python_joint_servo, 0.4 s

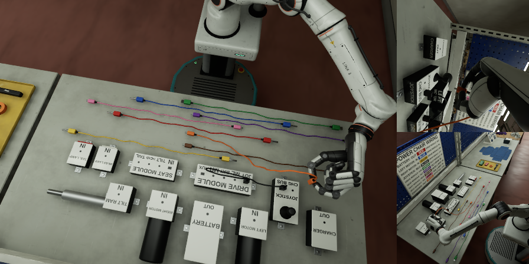R joints -47 53 61 -104 78 19, 761 374 1025, 42 -79 -44, 90 42 11, 0, tips 24 52 154, 26 82 157, 9 64 89, -14 60 79, -31 59 73. Torso joints 505. Base. Camera 968 47 1790, -37 -6 -93, -18 98 1
arm.servo_j([-0.823, 0.922, 1.062, -1.807, 1.363, 0.325])
arm.gripper.move(0.000)
arm.move_thumb(0.024, 0.052, 0.154)
arm.move_index(0.026, 0.082, 0.157)
arm.move_middle(0.009, 0.064, 0.089)
arm.move_ring(-0.014, 0.060, 0.079)
arm.move_little(-0.031, 0.059, 0.073)
torso.move(0.505)
base.move(0.000, 0.000, 0.000)

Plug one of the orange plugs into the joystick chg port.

arm.servo_j([-0.808, 1.019, 1.011, -1.819, 1.370, 0.321])
arm.move_thumb(0.026, 0.069, 0.146)
arm.move_index(0.028, 0.066, 0.148)
arm.move_ring(-0.014, 0.061, 0.079)
arm.move_little(-0.030, 0.059, 0.073)
